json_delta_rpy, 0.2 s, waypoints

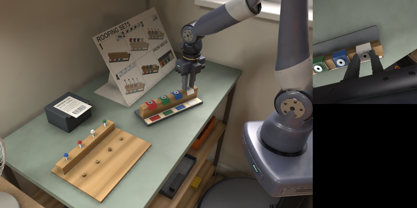R 344 -259 80, 0 0 -100, -88 -48 0, 25. Base. Camera 554 616 672, -8 -79 -61, -100 9 1

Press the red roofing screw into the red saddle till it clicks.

{"arm": {"position": {"x": 17.4, "y": 12.4, "z": 17.7}, "rotation": {"roll": -0.5, "pitch": 0.1, "yaw": 1.5}}}
